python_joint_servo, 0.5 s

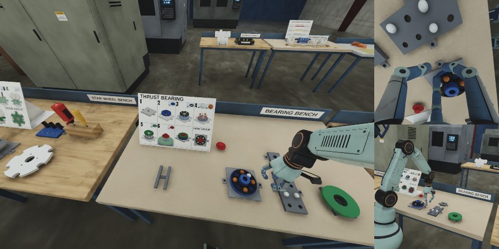R joints 6 10 120 2 41 -141, 378 -40 77, 0 1 -100, -69 72 0, 26, tips 0 -21 146, 18 10 146, -18 10 146. Torso joints 241. Base. Camera 52 235 632, 67 22 -70, 31 -95 0
arm.servo_j([0.105, 0.174, 2.094, 0.035, 0.712, -2.466])
arm.gripper.move(0.026)
arm.move_thumb(0.000, -0.021, 0.146)
arm.move_index(0.018, 0.010, 0.146)
arm.move_middle(-0.018, 0.010, 0.146)
torso.move(0.241)
base.move(0.000, 0.000, 0.000)

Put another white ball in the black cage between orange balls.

arm.servo_j([0.301, 0.251, 2.116, 0.083, 0.625, -2.469])
